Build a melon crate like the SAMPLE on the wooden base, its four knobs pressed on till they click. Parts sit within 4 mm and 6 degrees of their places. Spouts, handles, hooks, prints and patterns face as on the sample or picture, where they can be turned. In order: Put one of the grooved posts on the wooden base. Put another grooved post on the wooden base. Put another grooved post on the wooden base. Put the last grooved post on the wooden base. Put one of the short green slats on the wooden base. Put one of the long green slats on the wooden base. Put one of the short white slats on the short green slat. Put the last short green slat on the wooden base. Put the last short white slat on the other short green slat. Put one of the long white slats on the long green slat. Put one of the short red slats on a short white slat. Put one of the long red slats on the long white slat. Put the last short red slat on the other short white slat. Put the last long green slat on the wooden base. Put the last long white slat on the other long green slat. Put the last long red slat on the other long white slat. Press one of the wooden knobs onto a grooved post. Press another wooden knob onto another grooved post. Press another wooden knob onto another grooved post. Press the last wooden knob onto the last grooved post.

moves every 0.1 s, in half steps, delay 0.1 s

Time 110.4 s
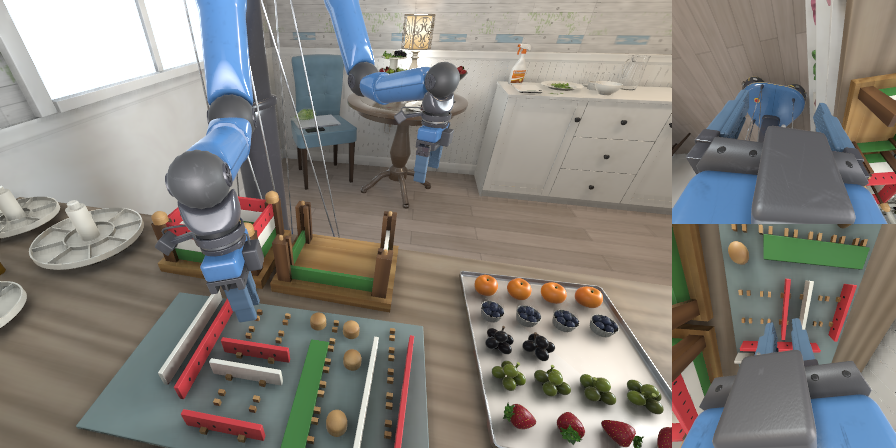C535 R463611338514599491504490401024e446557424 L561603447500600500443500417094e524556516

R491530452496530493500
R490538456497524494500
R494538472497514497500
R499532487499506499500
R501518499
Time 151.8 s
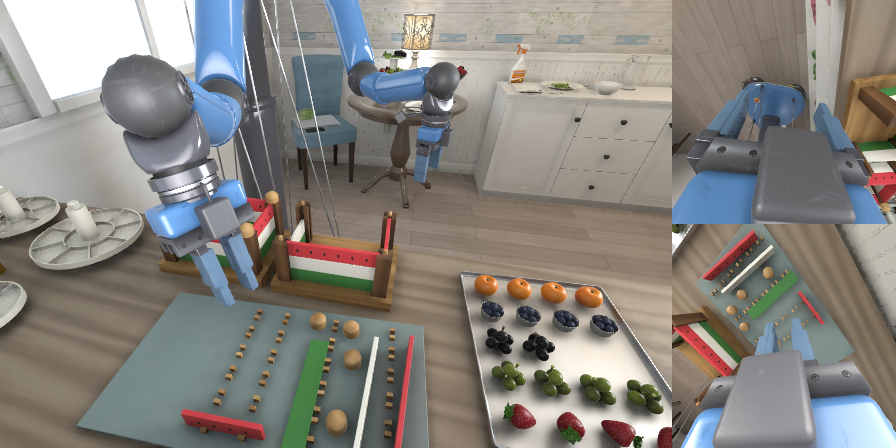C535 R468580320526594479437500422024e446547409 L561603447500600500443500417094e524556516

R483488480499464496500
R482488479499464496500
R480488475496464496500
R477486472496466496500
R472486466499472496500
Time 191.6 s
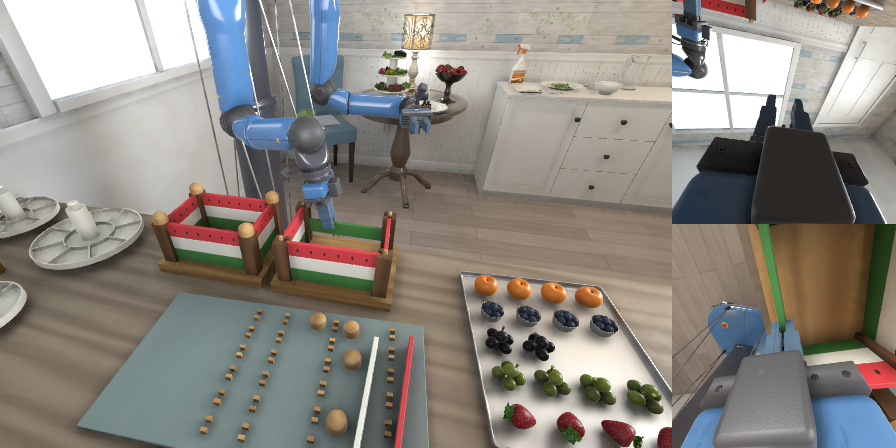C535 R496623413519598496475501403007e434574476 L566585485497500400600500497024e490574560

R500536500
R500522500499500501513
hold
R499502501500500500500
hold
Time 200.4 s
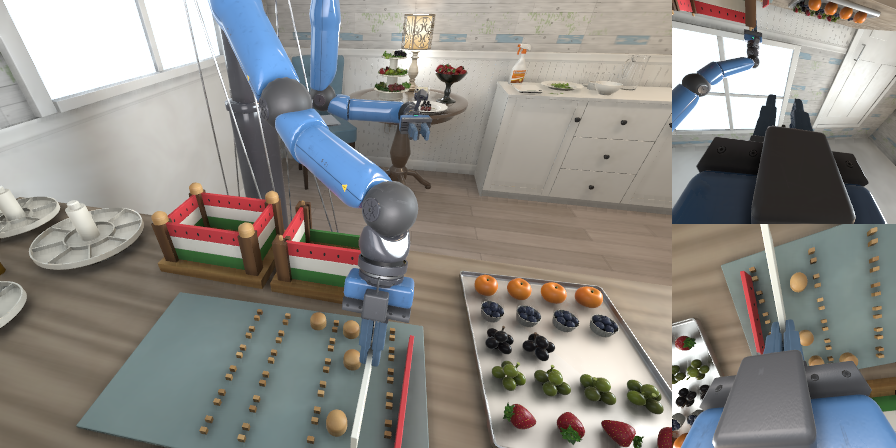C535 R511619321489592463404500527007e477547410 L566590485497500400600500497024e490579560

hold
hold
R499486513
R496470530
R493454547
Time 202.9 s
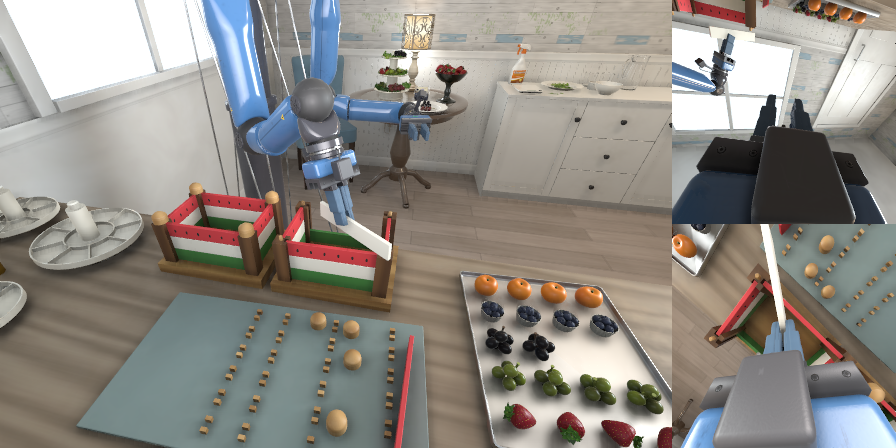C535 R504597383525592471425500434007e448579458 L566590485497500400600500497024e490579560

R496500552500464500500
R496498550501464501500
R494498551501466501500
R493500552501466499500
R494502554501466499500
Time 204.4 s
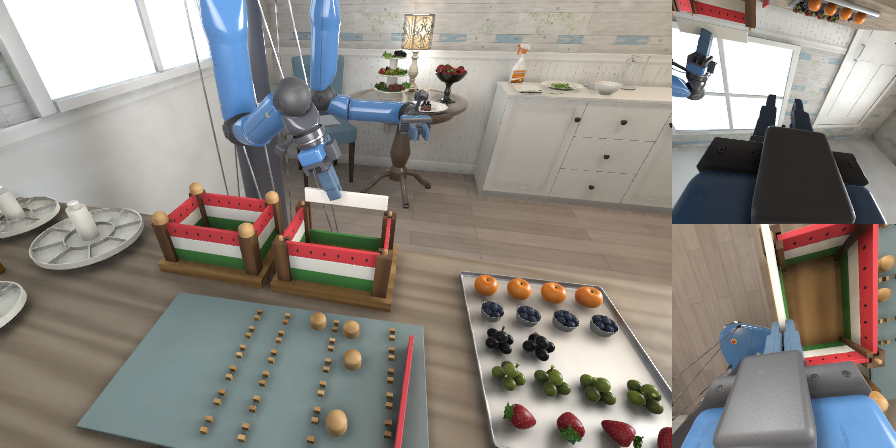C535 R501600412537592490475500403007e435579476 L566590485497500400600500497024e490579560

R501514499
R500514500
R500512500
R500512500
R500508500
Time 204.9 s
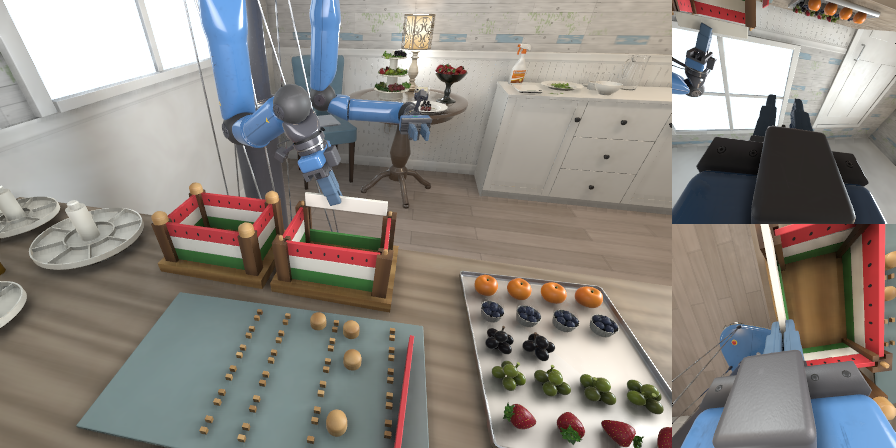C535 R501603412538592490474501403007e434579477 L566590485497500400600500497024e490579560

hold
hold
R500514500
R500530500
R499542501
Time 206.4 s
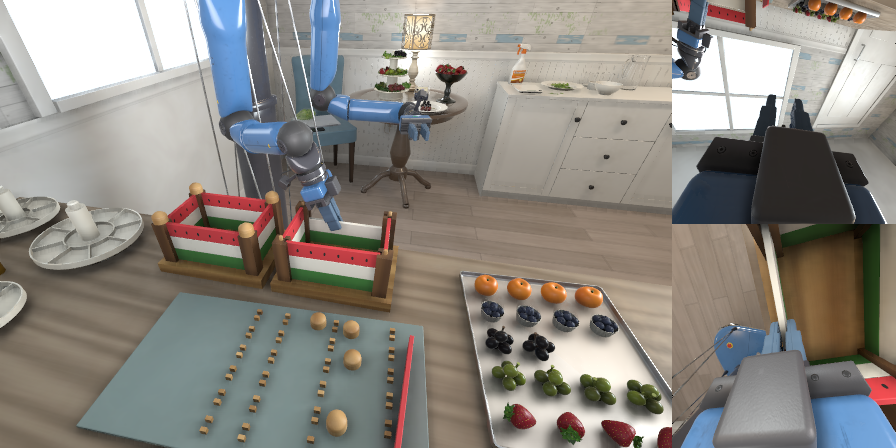C535 R501621412538592491474501403018e431579481 L566590485497500400600500497024e490579560

hold
hold
R500480500
R499460499
R503446492500502500500
R507440482500506500504
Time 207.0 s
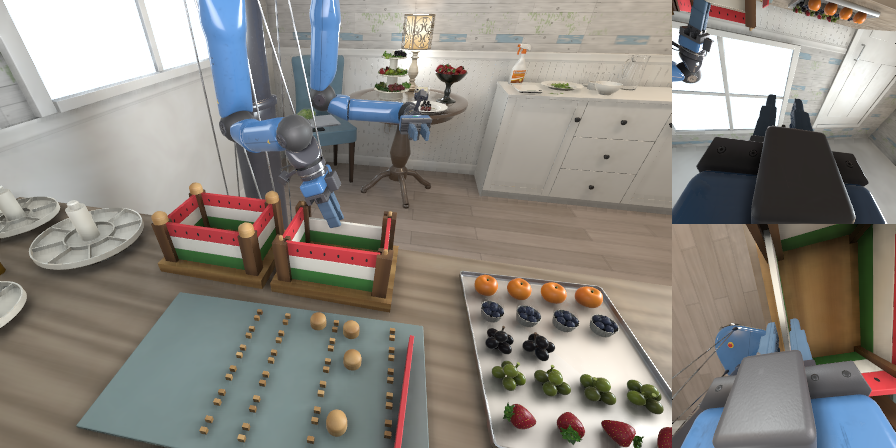C535 R501616412538592490474501403020e432579480 L566590485497500400600500497024e490579560

R514448460500516500500
R520464441500526500500
R521478434500532500500
R520486435500536500500
R520490438500536500500
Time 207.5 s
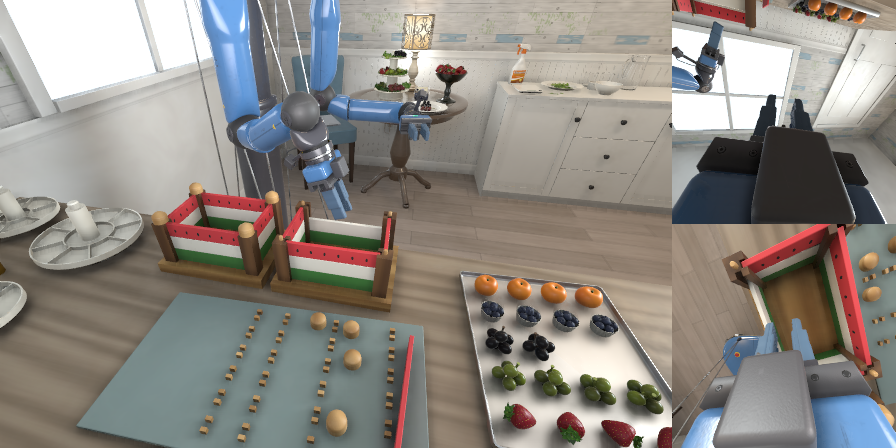C535 R505604400535592484457501410024e440580469 L566590485497500400600500497024e490579560

R518490439500536500500
R518490439500536500500
R518490439499536501500
R518492439499538501500
R518492439500538500500
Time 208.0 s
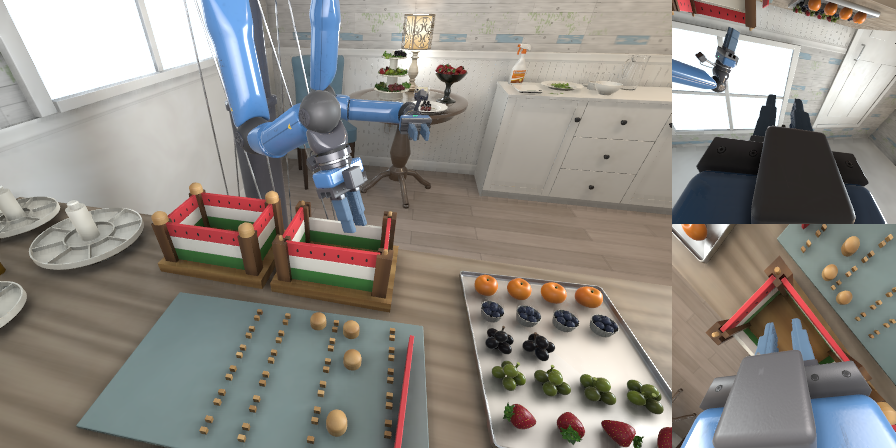C535 R510602383527592473428501430024e449578457 L565590485497500400600500497024e490579560

R518490439499536499500
R517490441499536499500
R517490441500536500500
R518490439500536500500
R518492439500536500500
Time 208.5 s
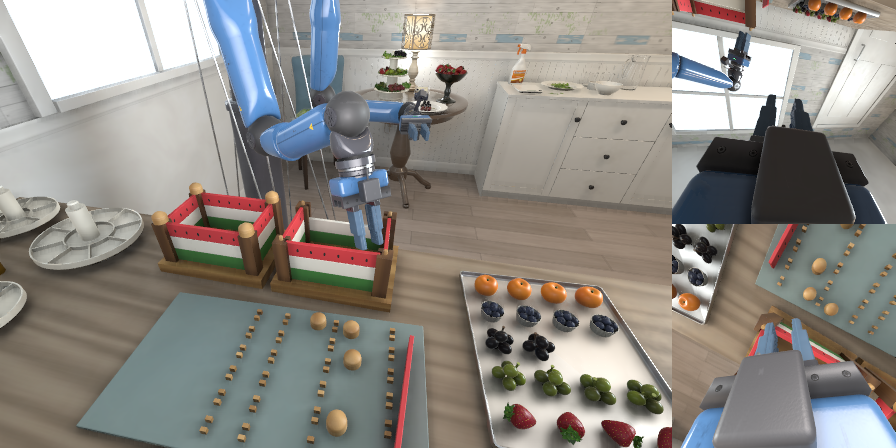C535 R516599366516592465408501460024e460574445 L565590485497500400600500497024e490579560

R518492442499536501500
R517490443499536501500
R516490442500536500500
R517490441499536499500
R518490442499536499500
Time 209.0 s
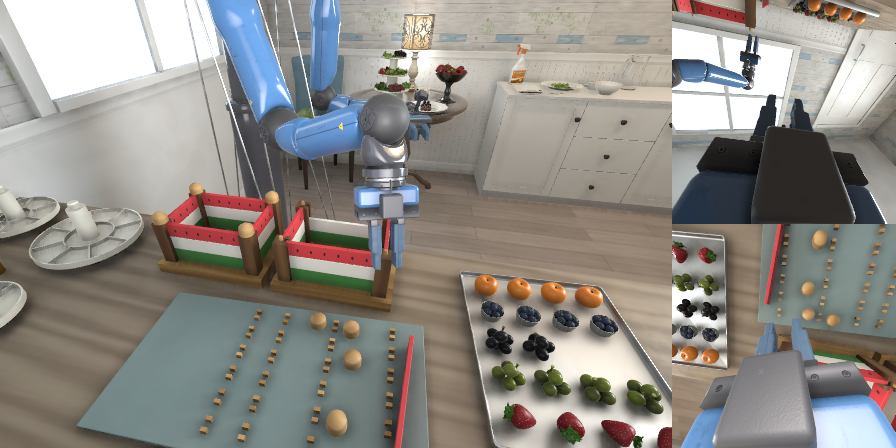C535 R521597349502592462400500495024e471565431 L566590485497500400600500497024e490579560

R518490442500536500500
R520490438500534500500
R523494435500526500500
R520498438500518500500
R513504459
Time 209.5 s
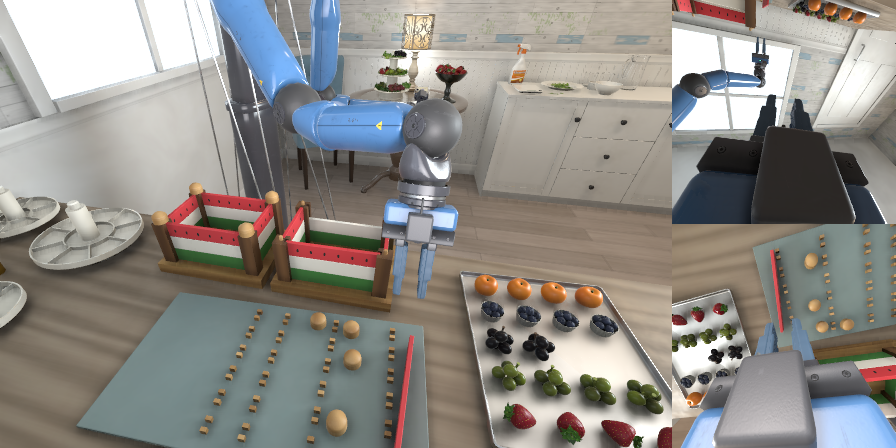C535 R526595331490592463404500527024e483549416 L566590485497500400600500497024e490579560

R504510482499502499500
R500510494
R500502500
hold
hold
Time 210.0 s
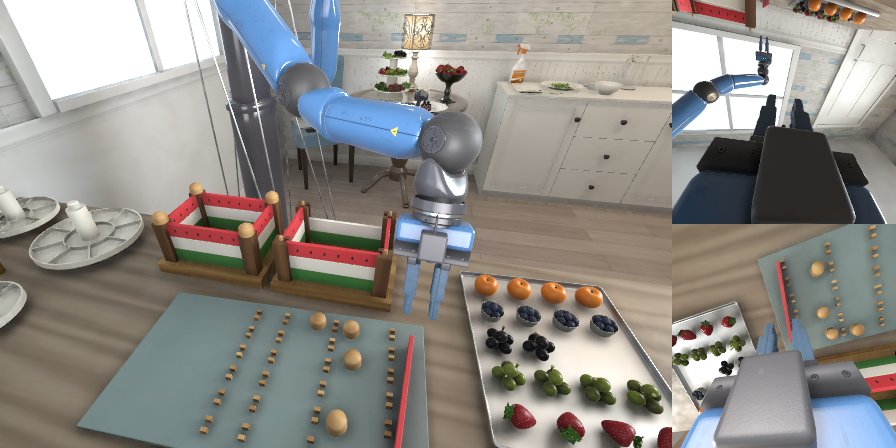C535 R528597326489592463405501531024e486541410 L565590485497500400600500497024e490579560

hold
R500508500e500508500 L500508500e503508500
R500522500e500522500 L500522500e503524500
R499536501e500536500 L500536500e501536499
R500548500e500540500 L500546500e503540500
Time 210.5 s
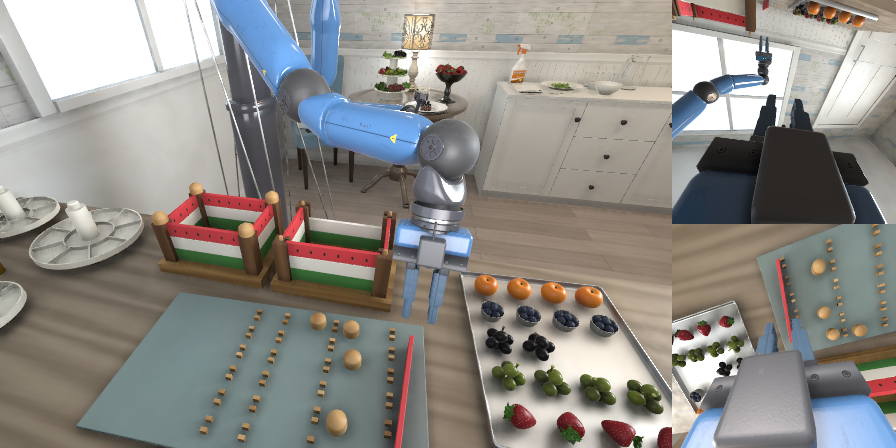C535 R528601326489592463405501531024e486543410 L566594485497500400600500497024e490581560

R500550500e500538500 L500550500e503540500
R500542500e500538500 L500544500e501540499
R500536500e500538500 L500536500e500540500
R500536500e500540500 L499536501e500540500
R500538500e500540500 L499538501e500540500
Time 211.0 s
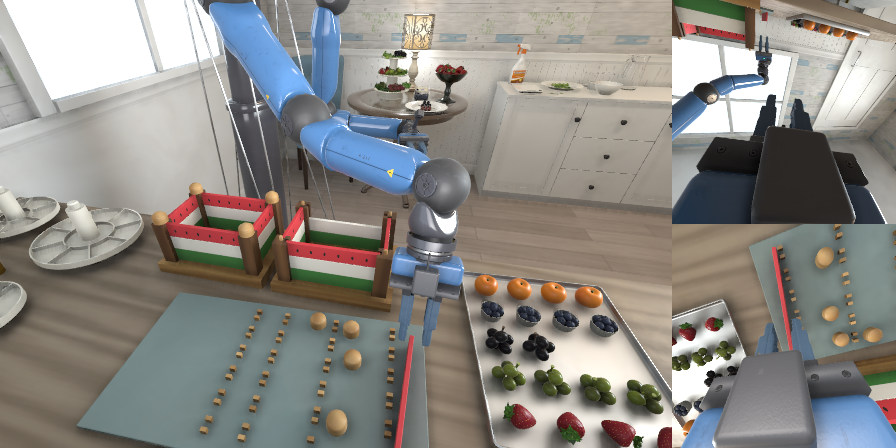C535 R528613326489592463405501531024e486554411 L566607485497500400600500497024e491592560

R500536500e500540500 L500538500e500540500
R500534500e500540500 L500534500e500540500
R500524500e500538500 L500524500e500538500
R500510500e500522500 Le500522500
hold
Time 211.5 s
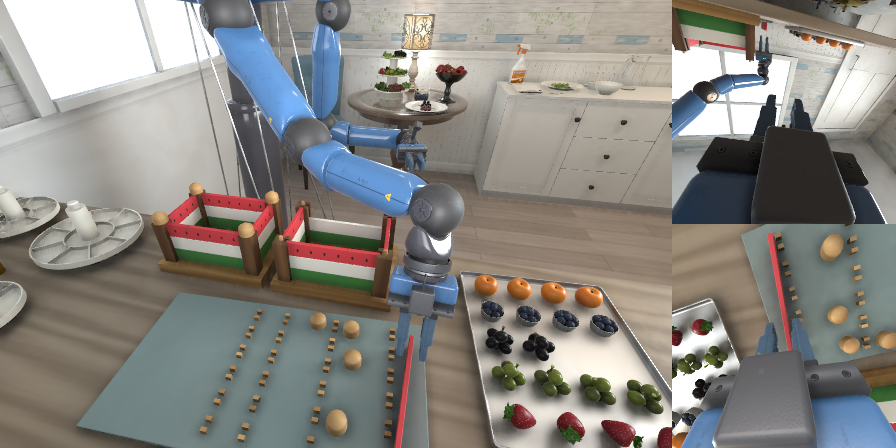C535 R528622326489592463405501531024e486566411 L566615485497500400600500497024e490604560

L497500500
hold
hold
R499516501
R497534503
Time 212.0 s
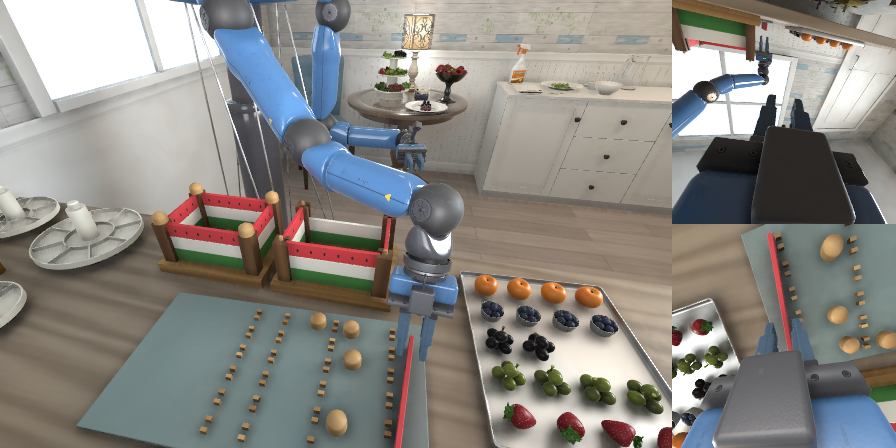C535 R528622326489592463405501531024e486566410 L565615485497500400600500497024e490604561

R497544503501500501500
R499544501
R501534501
R501522501
R500510500
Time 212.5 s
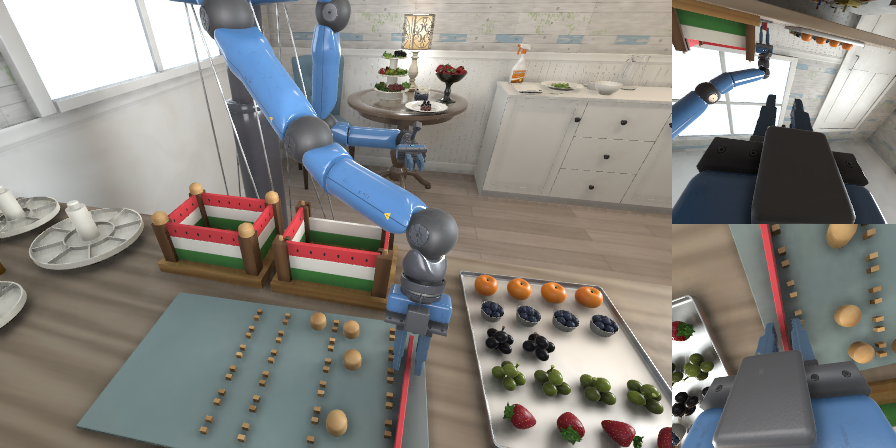C535 R528633326488592464405500531024e487564409 L565615485497500400600500497024e490604561

hold
hold
R500500500500500500476
hold
hold
hold
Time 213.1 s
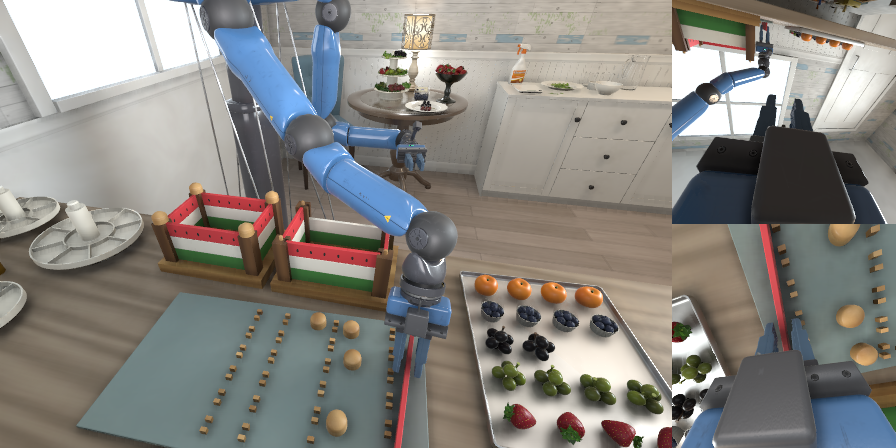C535 R528634326488592464405500531024e487564409 L565615485497500400600500497024e490604561

hold
hold
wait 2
R499496501 L500496500
R499484501e499488501 L500484500e503484500
R500470500e500468500 L500470500e503468500
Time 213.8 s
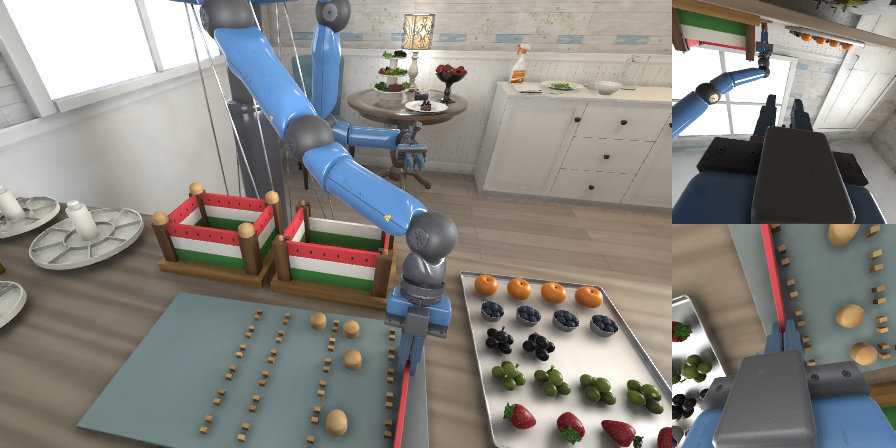C535 R528633326488592464405500531007e487564409 L566615485497500400600500497024e490604561

R500456500e499462501 L499458501e501460499
R499450501e499466504 L499450501e500460500
R499452501e497464503 L499452501e500460500
R500460500e500462500 L500460500e501460499
R500464500e500462500 L500464500e503462500
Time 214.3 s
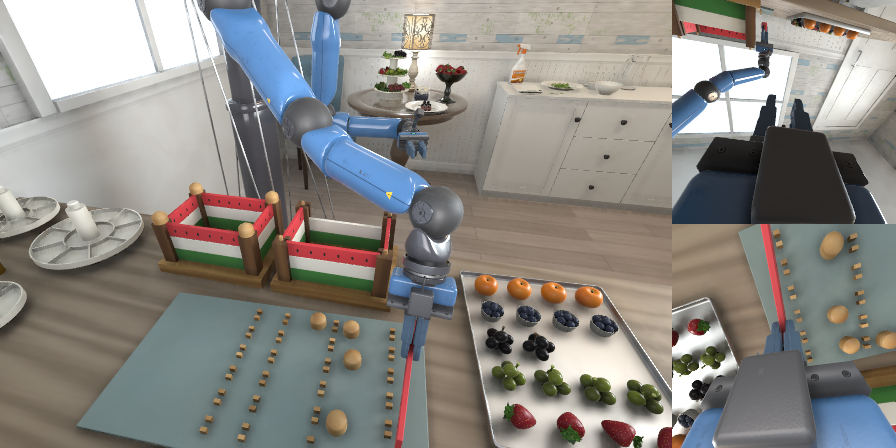C535 R528622326488592463405500531007e486555410 L565603485497500400600500497024e490594561

R500462500e500462500 L500462500e503462500
R500460500e499462501 L500460500e501462499
R499462501e500462500 L500464500e503462500
R499468501e500460500 L499468501e503460500
R500478500e501460499 L499478501e503464500
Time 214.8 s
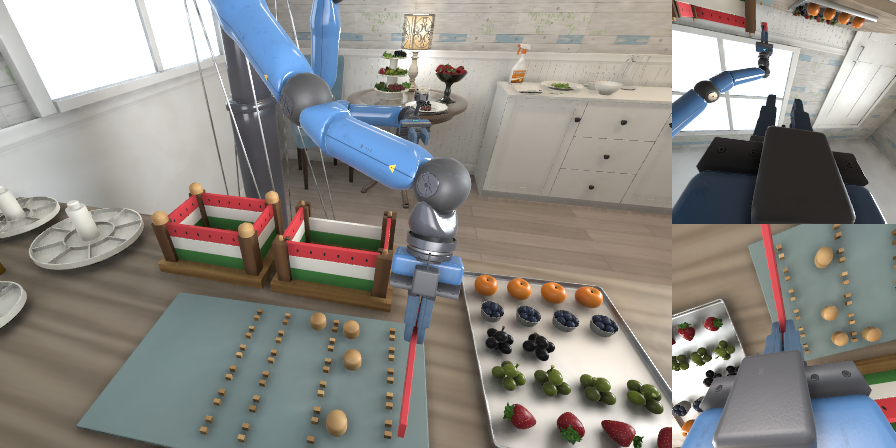C535 R528611326488592464405500531007e486544410 L566593485497500400600500497024e490583561

hold
hold
R500500500
hold
hold
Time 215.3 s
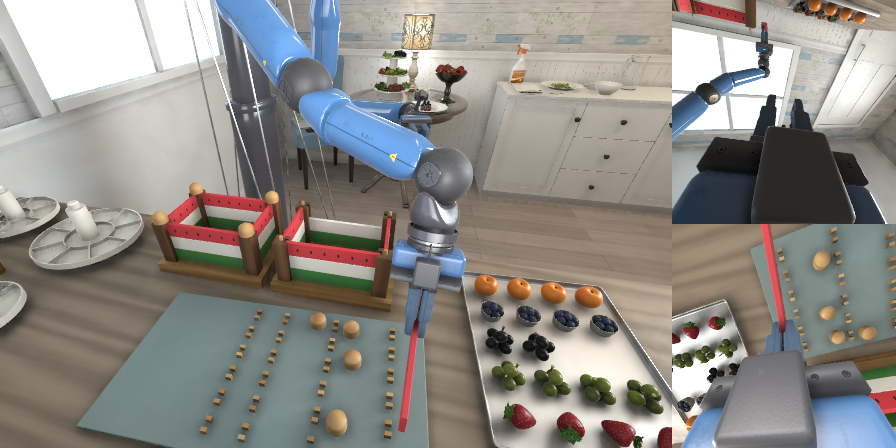C535 R528609326488592464405500531007e487539409 L566590485497500400600500497024e490579560

R493490516
R486478534
R479470552
R475464565
R470464575499494501500
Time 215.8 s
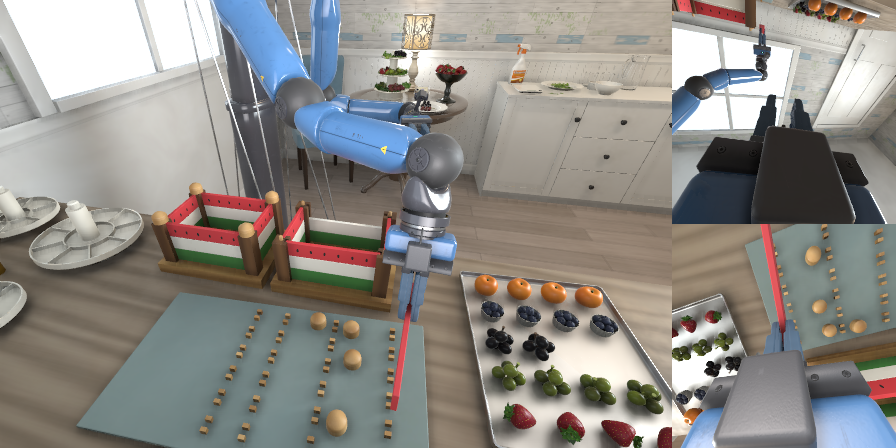C535 R525605333489592463405500531007e482550417 L565590485497500400600500497024e490579560

R469466579499486501500
R472474574501478501500 L500498500
R476486561501470501500
R482494552501464501500
R483496548500462500500
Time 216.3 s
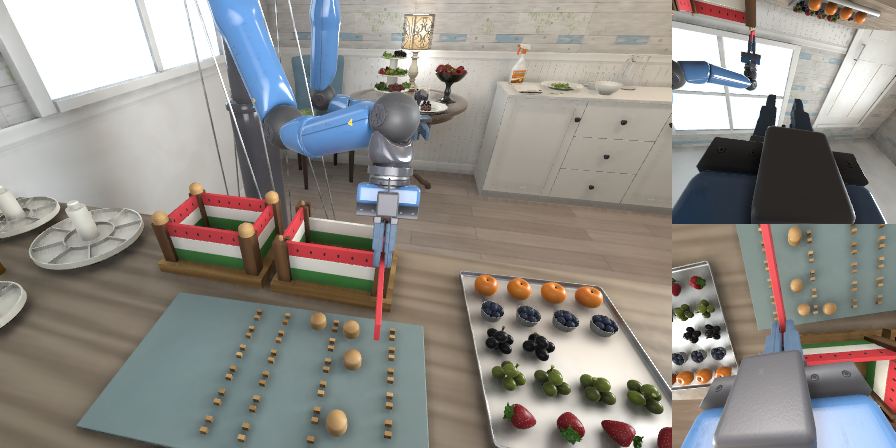C535 R518597352495592461401500514007e471566433 L565590485497500400600500497024e490579560

R484498547500462500500
R484500550500464500500
R484500550500464500500
R484500550501462501500
R483500548501462501500
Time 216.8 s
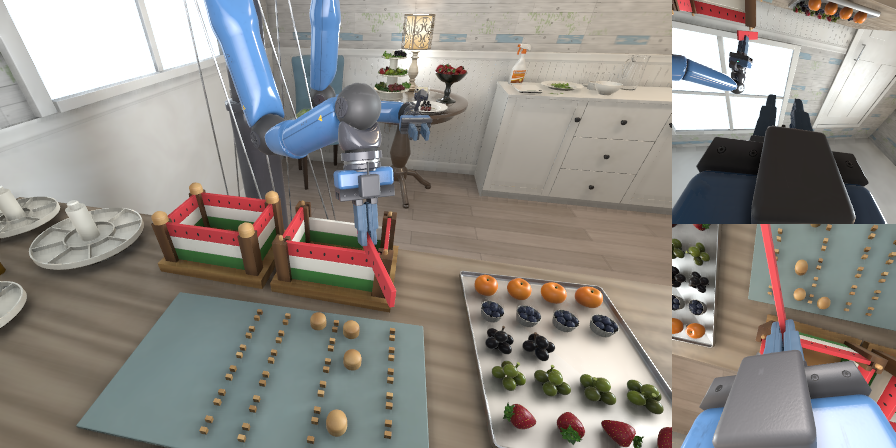C535 R513596366509592462402500478007e461574445 L565590485497500400600500497024e490579560

R483500548500464500500
R484500550500464500500
R483500551500464500500
R483500551500464500500
R483498551500462500500
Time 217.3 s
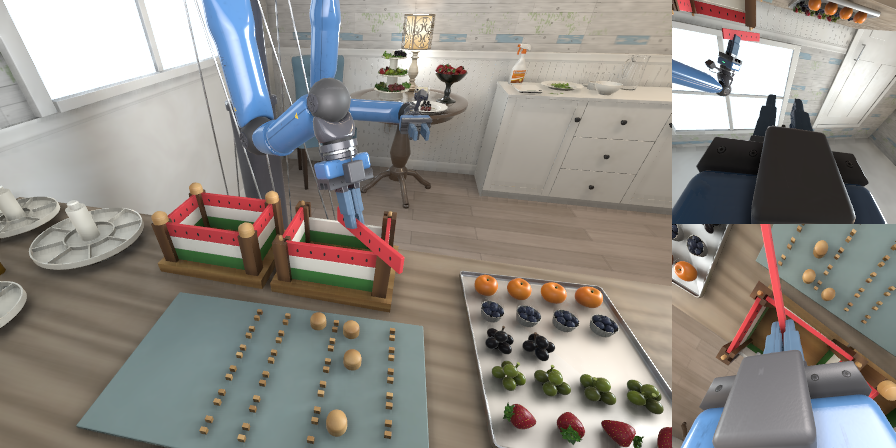C535 R508597380521592467417500445007e451578455 L565590485497500400600500497024e490579560

R484498550501462501500
R483500548501464501500
R482500550501464499500
R482500552501462499500
R482500552500462500500
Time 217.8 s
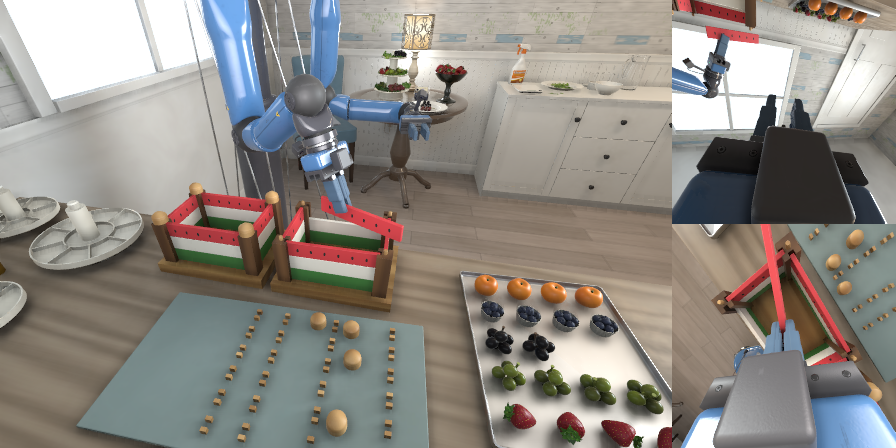C535 R504596394531592477442500419007e443580465 L566590485497500400600500497024e490579560

R482500552500464500500
R482502555500468500500
R479506558500472500500
R480510551500480500500
R487514530
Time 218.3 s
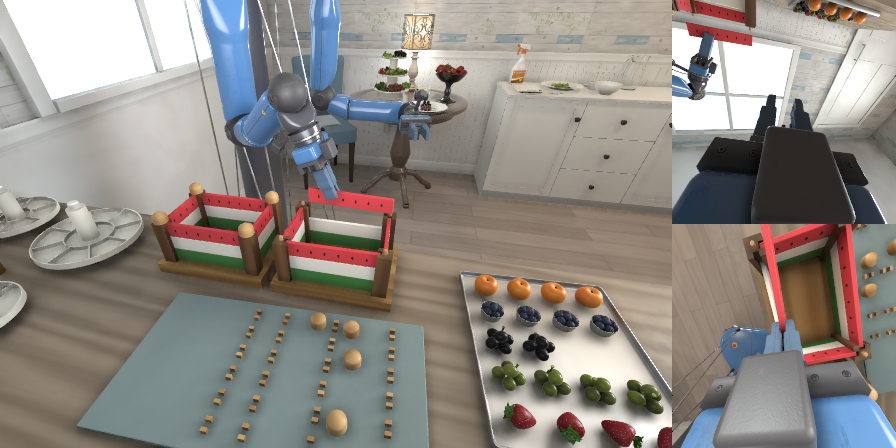C535 R498597409537592488471500404007e436579475 L565590485497500400600500497024e490579560

R496512513
R499506504501500501500
hold
hold
hold
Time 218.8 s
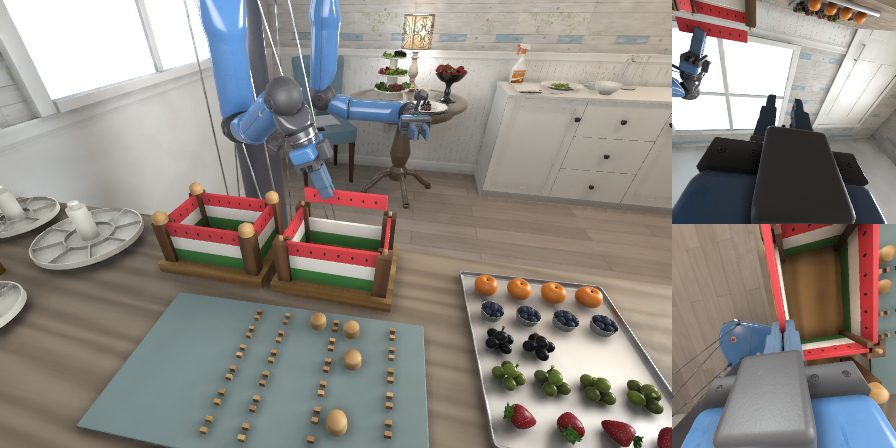C535 R496600414537592490475500403007e433579479 L565590485497500400600500497024e490579560

R499506499
R500512497500500497500
R500514497
R500512497
R500512500
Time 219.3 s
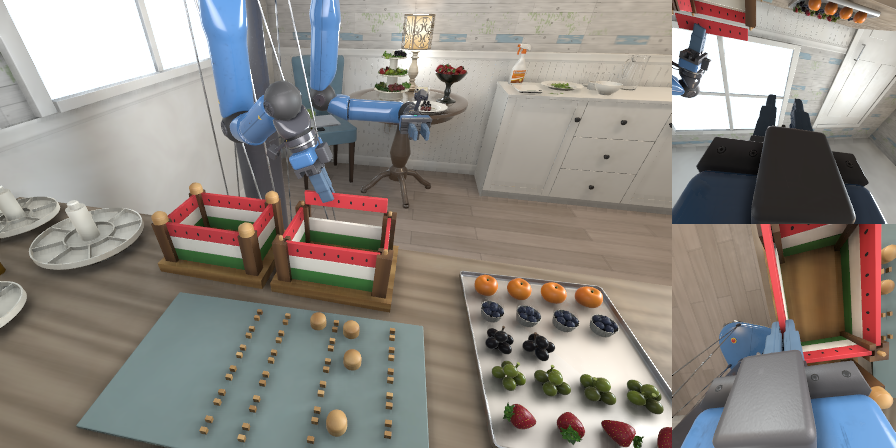C535 R496602413538592490475500403007e433579480 L565590485497500400600500497024e490579560

R500514500
hold
hold
hold
hold
R500510500
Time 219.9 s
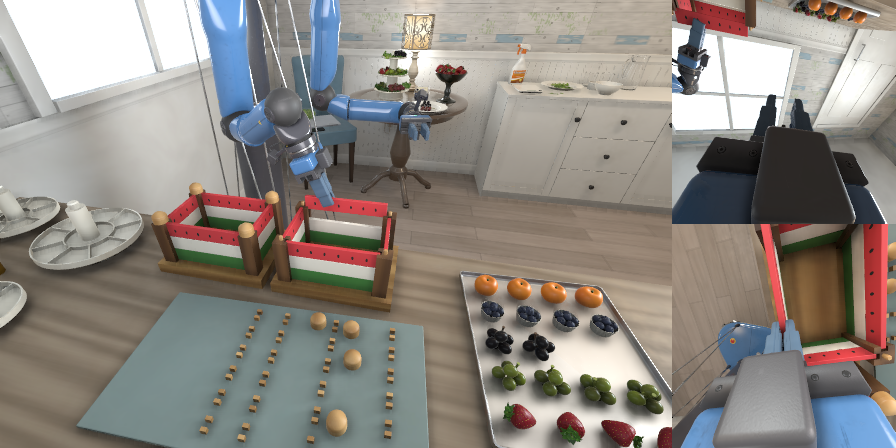C535 R496604413538592490475500403007e432579481 L565590485497500400600500497024e490579560

R500522500
R499528501
R500528500
R500522500
R500514500500500500513
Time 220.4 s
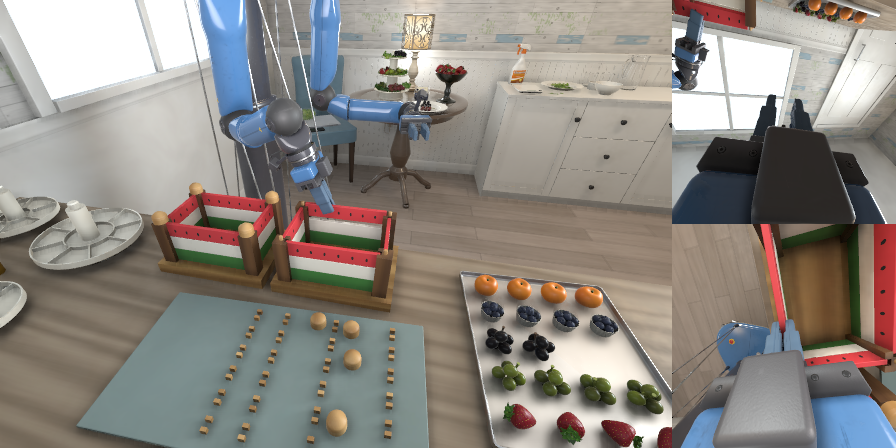C535 R496610413538592490475500403007e431578482 L565590485497500400600500497024e490579560

R500506500
hold
hold
hold
hold
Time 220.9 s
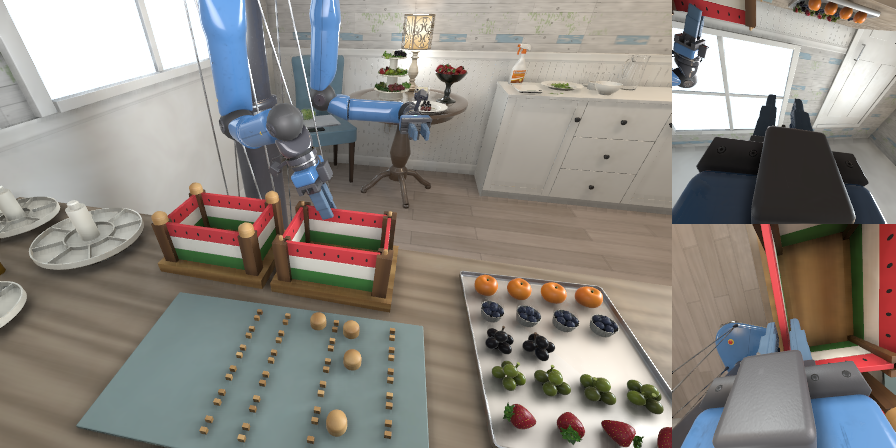C535 R496612413538592490475500403020e431578483 L565590485497500400600500497024e490579560

hold
hold
R499482501
R500462500
R500448494
R499446484500502500528
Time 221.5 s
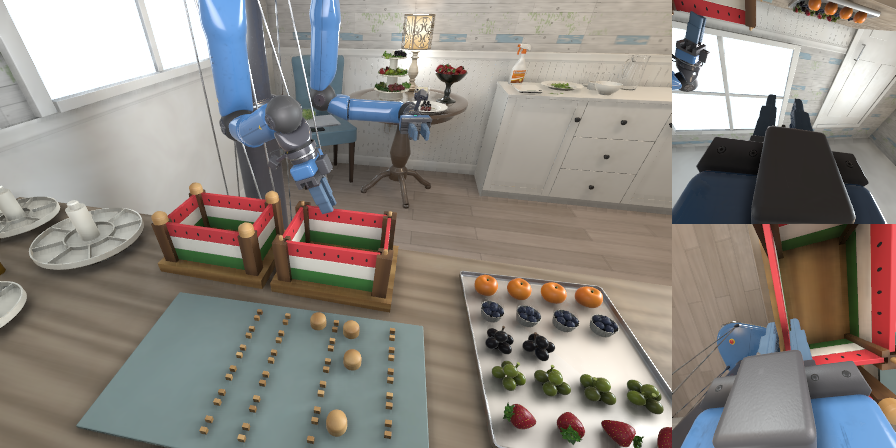C535 R496607413538592490475500403020e431578482 L565590485497500400600500497024e490579560

R496460459
R494478435500504500500
R493494414500508500500
R491508401500510500500
R489514398499510501500 L500500500
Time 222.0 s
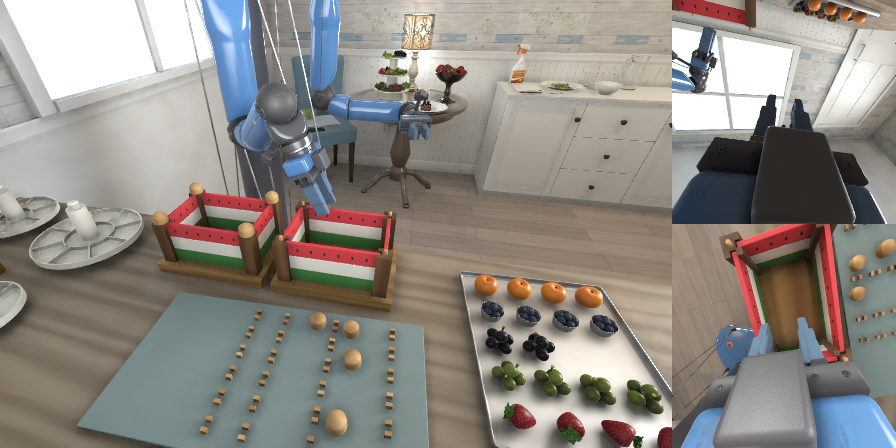C535 R495599396538592489470500405045e440580470 L565590485497500400600500497024e490579560

R489514398499508501500
R489514398500508500500
R489514398500510500500
R490520400499510501500
R491528407499510501500
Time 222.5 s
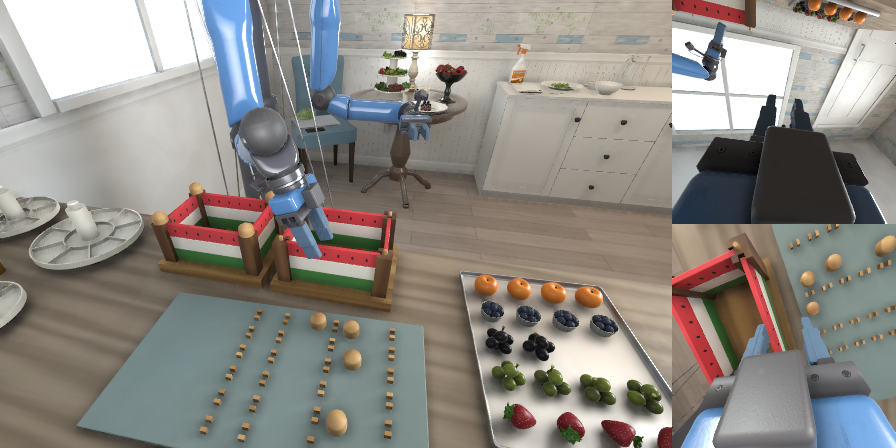C535 R492605365536592486462501408048e447576446 L565590485497500400600500497024e490579560

R493540428
R494552455497504500500
R496562479
R499564496
R500554503500500500500
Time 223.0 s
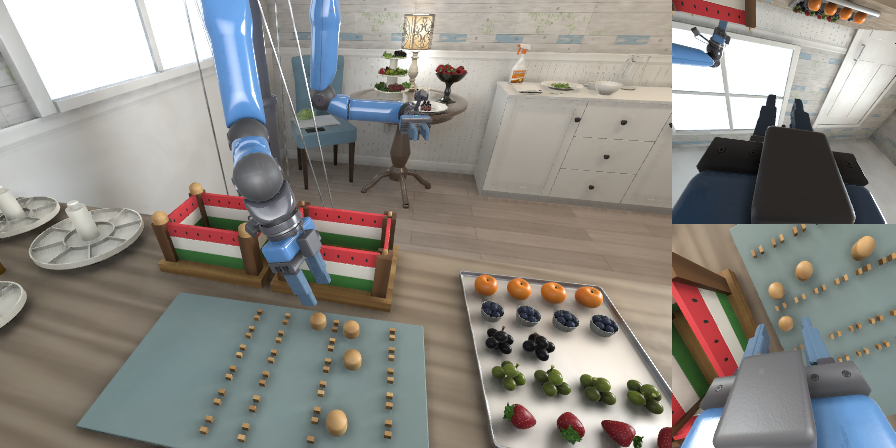C535 R491617353536592484458500409048e448574439 L565590485497500400600500497024e490579560

R503538503
R501520501
hold
hold
R500498500
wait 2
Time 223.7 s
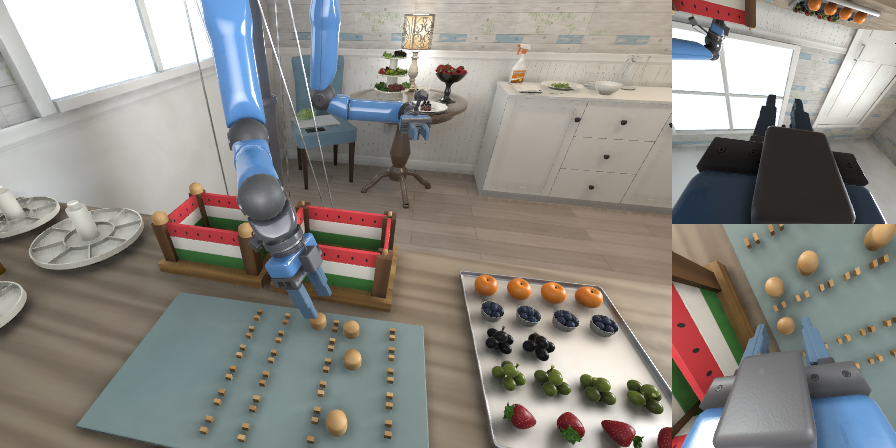C535 R491624354536592484458500409048e448575440 L565590485497500400600500497024e490579560

R500514500
R499532501
R499542501
R499546501
R500536500
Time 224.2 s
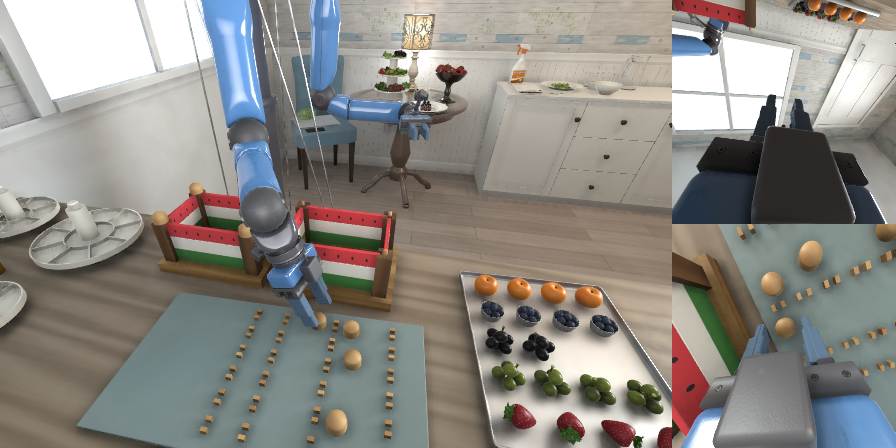C535 R491632354536592484458500409048e448575440 L566590485497500400600500497024e490579560

R500524500
R500510500
hold
R500500500
R500500500500500500460
R500498500500500500460
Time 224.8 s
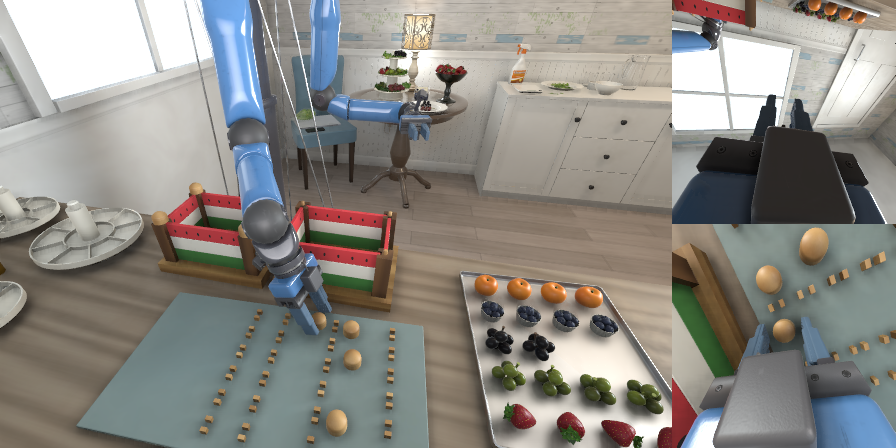C535 R491637354536592484458500409048e448574440 L566590485497500400600500497024e490579560

R500498500500500500460
hold
hold
R500500500500500500465
hold
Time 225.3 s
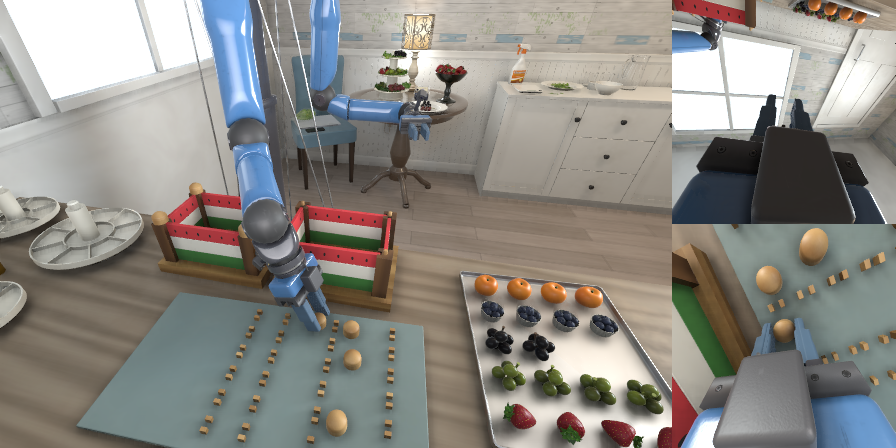C535 R491636354536592484458500409030e448574440 L566590485497500400600500497024e490579560

hold
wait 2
R500482500
R499460501
R496438507
R490422516500496500500
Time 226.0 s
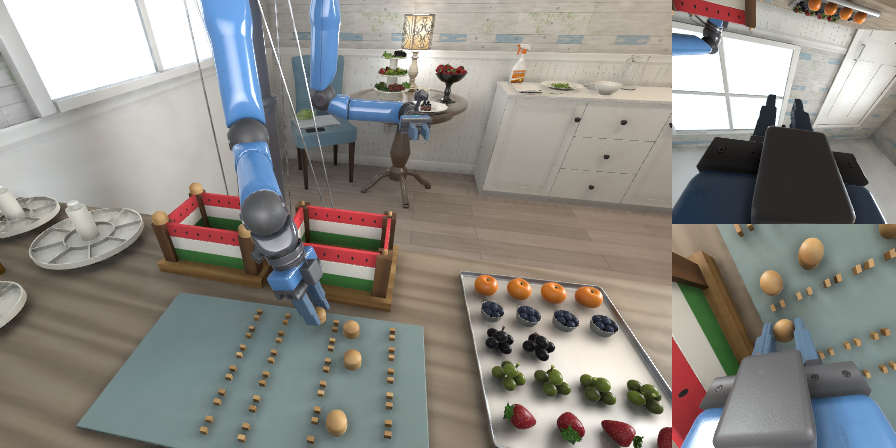C535 R490631354536592484458500409030e448575441 L566590485497500400600500497024e490579560

R479418533500492500500
R469420548501488501500
R463424559501486501500
R460430565501488499500
R456438567501488499500
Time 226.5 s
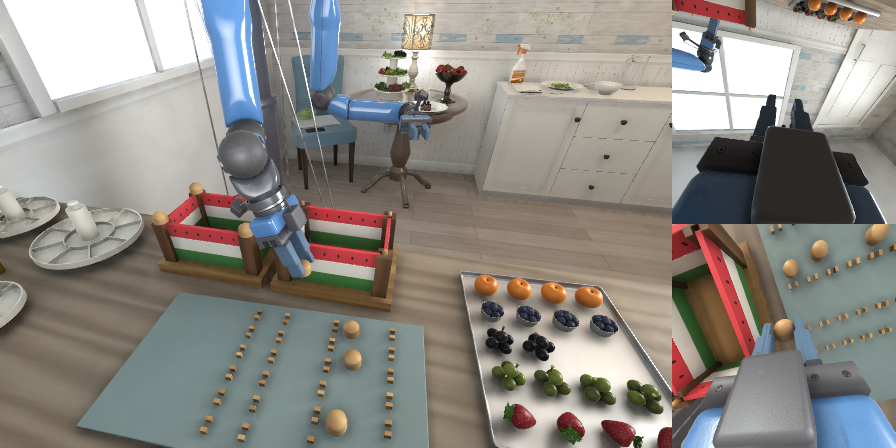C535 R483608366537592486467499406030e445577447 L565590485497500400600500497024e490579560

R458446565501488501500
R463466559501490501500
R469488551501492499500
R479508533
R489518514
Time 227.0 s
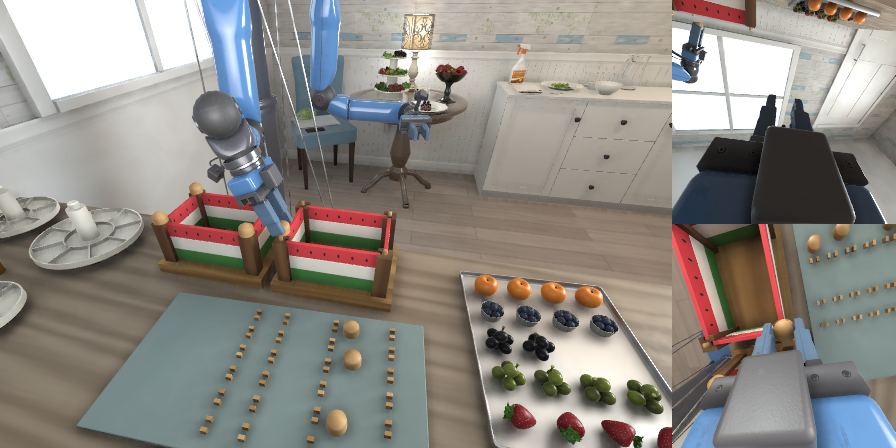C535 R473599381538592490475500403030e441579458 L565590485497500400600500497024e490579560

R496514504
hold
R500500500
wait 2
R501502501
R501506501500500503500
